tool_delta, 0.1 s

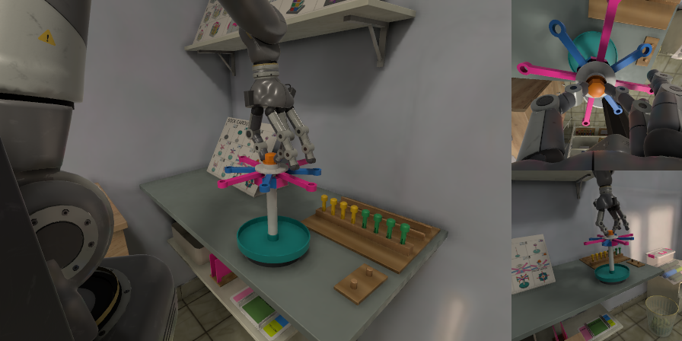R 31 174 625, 4 100 -4, 68 -6 -73, 23, tips 0 -25 175, 30 95 176, 0 21 177, -30 95 176. Base. Camera 444, -1 33 94, 100 4 0

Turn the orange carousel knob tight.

R500500501500500501487t500499500i500500500m500499500r500500500 B500500500
